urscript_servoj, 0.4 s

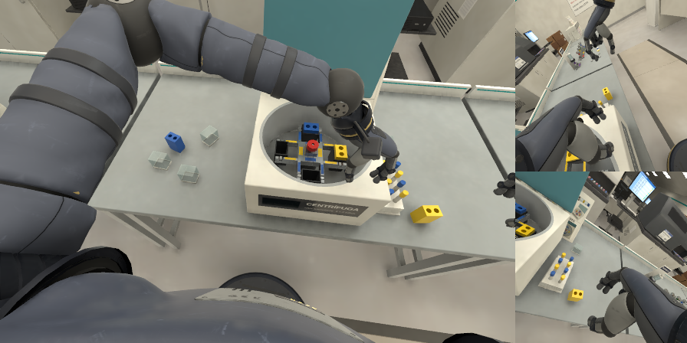R joints 119 110 -112 135 65 -71 38, 376 -422 277, 0 0 -100, 99 -16 0, 50, tips 15 14 124, 24 79 125, 6 79 125, -10 40 66, -21 39 60. L joints 99 8 -105 99 93 -38 22, 404 -163 249, -16 -5 -99, -30 95 1, 43, tips 15 -18 124, 24 -75 126, 6 -76 125, -10 -40 66, -22 -39 60. Torso joints 749. Base. Camera 116 15 665, 52 11 -85, 21 -98 0
servoj([2.0701, 1.9119, -1.9527, 2.3592, 1.1391, -1.2329, 0.6632]) # right
rq_move(122) # right
set_thumb([0.015, 0.014, 0.124]) # right
set_index([0.024, 0.079, 0.125]) # right
set_middle([0.006, 0.079, 0.125]) # right
set_ring([-0.010, 0.040, 0.066]) # right
set_little([-0.021, 0.039, 0.060]) # right
servoj([1.7292, 0.1351, -1.8305, 1.7292, 1.6258, -0.6564, 0.3884]) # left
rq_move(142) # left
set_thumb([0.015, -0.018, 0.124]) # left
set_index([0.024, -0.075, 0.126]) # left
set_middle([0.006, -0.076, 0.125]) # left
set_ring([-0.010, -0.040, 0.066]) # left
set_little([-0.022, -0.039, 0.060]) # left
set_torso([0.749])
set_base([0.000, 0.000, 0.0000])

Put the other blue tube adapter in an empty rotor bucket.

servoj([2.0698, 1.9124, -1.9536, 2.3607, 1.1373, -1.2324, 0.6646]) # right
rq_move(121) # right
set_index([0.024, 0.080, 0.125]) # right
set_middle([0.007, 0.079, 0.125]) # right
servoj([1.7805, 0.3000, -1.8899, 1.8823, 1.4702, -0.6334, 0.6078]) # left
rq_move(117) # left
set_thumb([0.015, -0.013, 0.124]) # left
set_index([0.024, -0.080, 0.126]) # left
set_middle([0.006, -0.081, 0.125]) # left
set_ring([-0.010, -0.040, 0.065]) # left
